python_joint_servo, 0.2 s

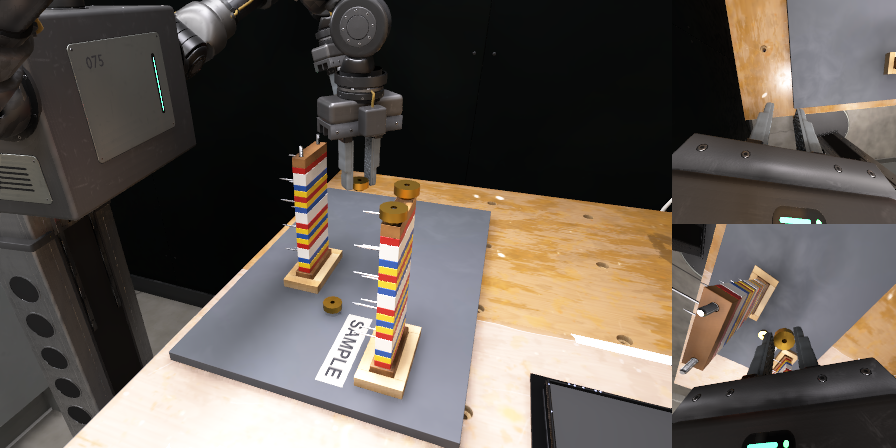R joints 127 2 -122 94 -57 35 -125, 518 -40 191, 0 1 -100, 79 61 1, 28. L joints 141 61 -119 134 -74 16 -43, 425 348 219, 27 -13 -95, -44 -90 0, 29. Torso joints 705. Base. Camera 612 -628 436, -19 86 -48, 98 21 -1
right.servo_j([2.220, 0.026, -2.121, 1.633, -0.987, 0.618, -2.186])
right.gripper.move(0.028)
left.servo_j([2.463, 1.070, -2.073, 2.345, -1.284, 0.281, -0.753])
left.gripper.move(0.029)
torso.move(0.705)
base.move(0.000, 0.000, 0.000)

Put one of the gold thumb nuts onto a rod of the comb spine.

right.servo_j([2.366, 0.080, -2.118, 1.746, -0.964, 0.707, -2.501])
right.gripper.move(0.017)
